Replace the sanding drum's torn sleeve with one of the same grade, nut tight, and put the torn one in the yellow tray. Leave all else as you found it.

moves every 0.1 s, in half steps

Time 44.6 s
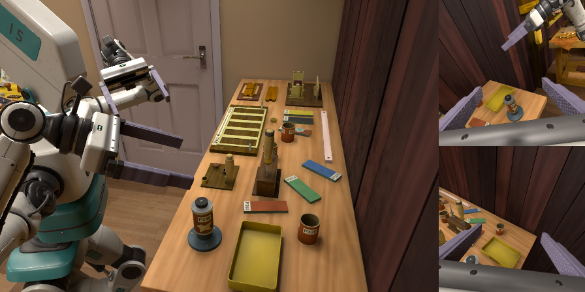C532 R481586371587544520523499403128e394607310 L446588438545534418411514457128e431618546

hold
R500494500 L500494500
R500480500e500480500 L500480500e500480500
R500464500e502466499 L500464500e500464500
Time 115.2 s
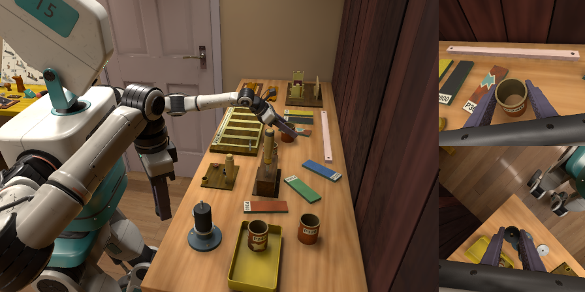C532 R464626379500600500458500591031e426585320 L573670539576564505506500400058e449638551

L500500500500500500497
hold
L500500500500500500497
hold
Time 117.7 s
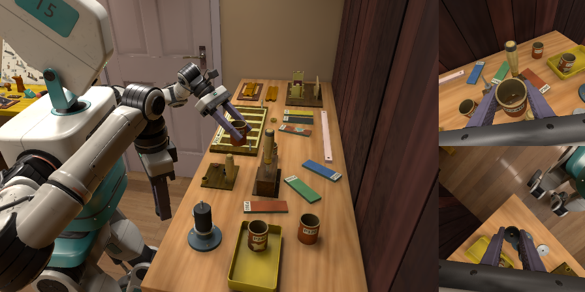C532 R464626379500600500458500591031e426585320 L515630467565564458445500416053e450629555

L452484400500518500500e550494444
L454488398500518502500
L456490398500516502500
L458492398500516500500
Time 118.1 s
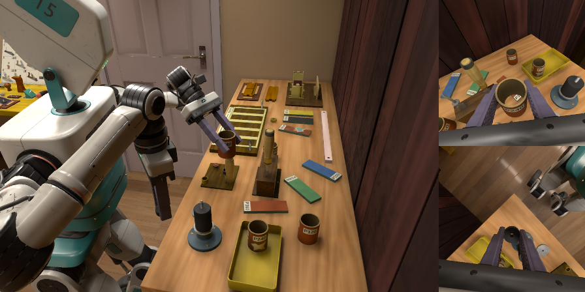C532 R464626379500600500458500591031e426585320 L505627444558565451435500424053e461628541

L458492398498516500500
L458494398498516500500
L458496396500518500500
L458498396500518500500
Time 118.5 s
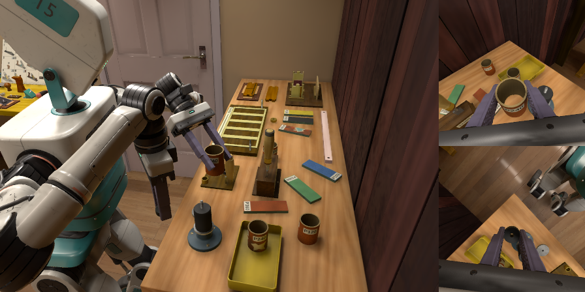C532 R464626379500600500458500591031e426585320 L495626421551565444426500433053e469625523

L460502398498518500500
L460508406498518500500
L466516418500516500500
L478524448498512500500
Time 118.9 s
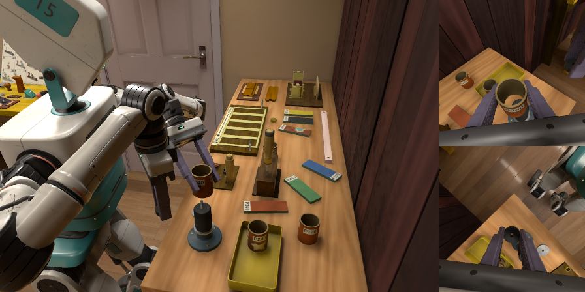C532 R464626379500600500458500591031e426585320 L487629401544565438418500443053e472624507

L490526478498508500500
L496516494
hold
L500500500
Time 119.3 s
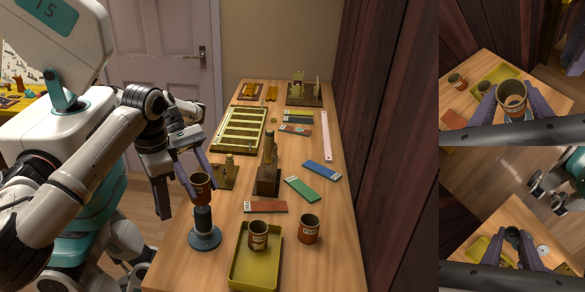C532 R464626379500600500458500591031e426585320 L486632400542564436417500444053e472627506

hold
hold
hold
L500518500
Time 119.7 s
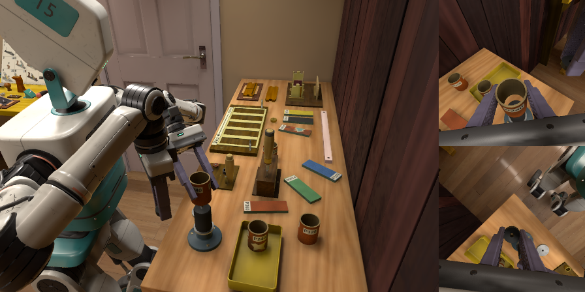C532 R464626379500600500458500591031e426585320 L486632400542564436417500445053e472627506

L500534500
L500538502
L498534502
L498528500
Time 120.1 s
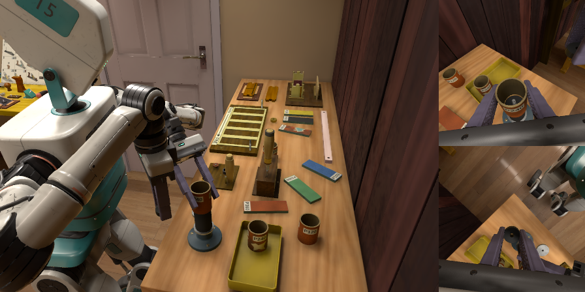C532 R464626379500600500458500591031e426585320 L486639400542564436417500445053e470632508

L500522500
L500514500
hold
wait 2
L500500500500500500508
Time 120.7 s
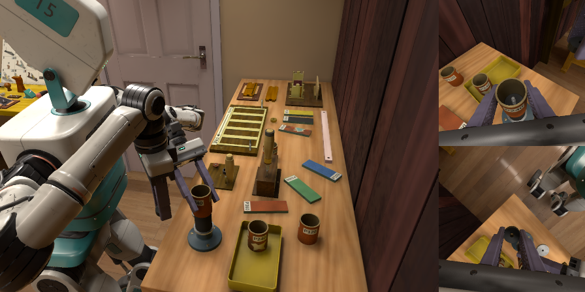C532 R464626379500600500458500591031e426585320 L486642400542564436417500444053e470634509

hold
hold
hold
L500492502
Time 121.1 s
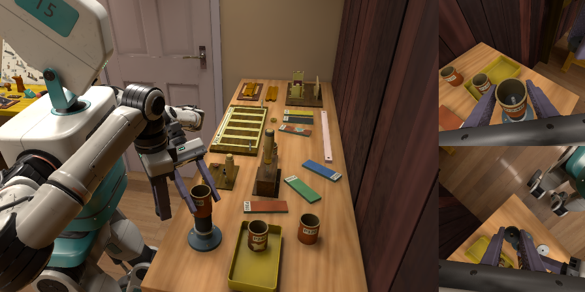C532 R464626379500600500458500591031e426585320 L486642400542564436417500445061e470634509

L496480506
L492466510
L490454514
L492452514
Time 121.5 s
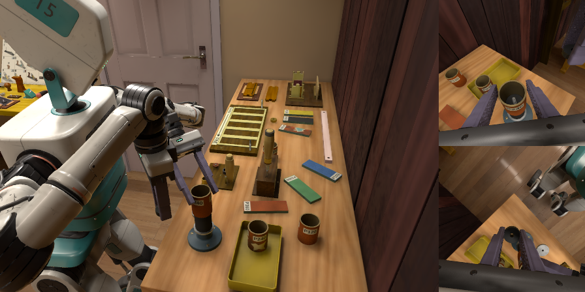C532 R464626379500600500458500591031e426585320 L485635402542564436417500445061e471630509

L494464512
L496478506
L498490502
hold
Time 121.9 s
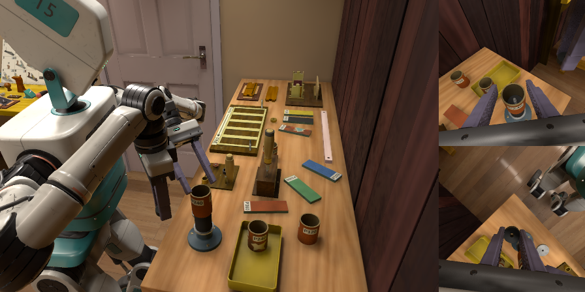C532 R464626379500600500458500591031e426585320 L484630404542564436417500445061e472626509

L500500500
hold
L500500500500500500483
hold
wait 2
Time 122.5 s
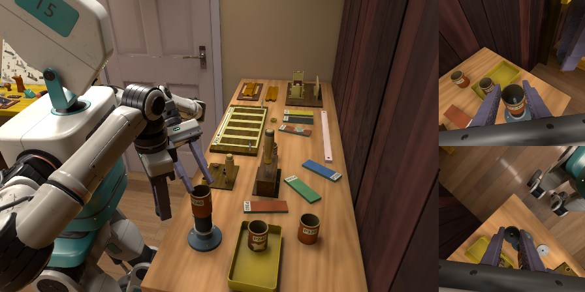C532 R464626379500600500458500591031e426585320 L484630404542564436417500444044e472626509

hold
hold
L500508500
L500520500
L500532500
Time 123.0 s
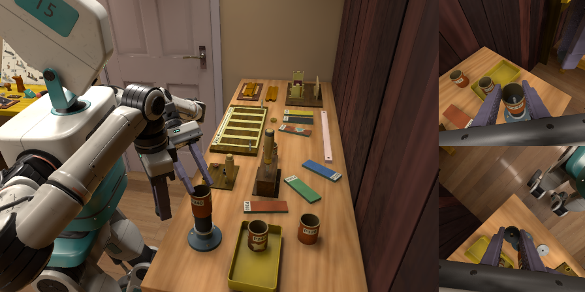C532 R464626379500600500458500591031e426585320 L484632404543564436417500445044e471627509

L500542502
L500550500
L498552500
L500550500
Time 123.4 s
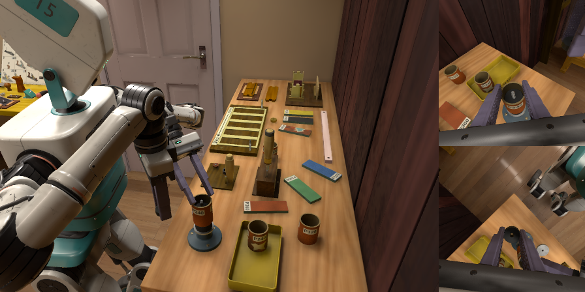C532 R464626379500600500458500591031e426585320 L484641404543564436417500445044e469634512

L500544500
L500532500
hold
L500512502
